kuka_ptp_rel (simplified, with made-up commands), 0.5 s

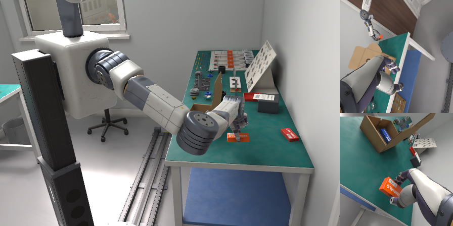R joints 15 68 -30 102 67 -43 -24, 522 -386 115, 16 -19 -97, 74 67 0, 36, tips 16 20 124, 24 71 126, 7 71 125, -10 42 56, -22 42 51. L joints 50 68 -70 126 82 -46 -45, 409 174 167, 25 0 -97, 1 100 0, 36, tips 15 -21 125, 24 -72 126, 6 -73 126, -10 -40 67, -22 -39 60. Torso joints 787. Base. Camera -370 -1022 764, 57 69 -44, 75 -66 -6

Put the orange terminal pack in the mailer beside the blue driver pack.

R: PTP_REL {A1 -9.00, A2 -1.28, A3 1.19, A4 20.47, A5 -24.08, A6 -7.22, A7 27.57}
R: GRIP(21.5)
L: GRIP(36.4)
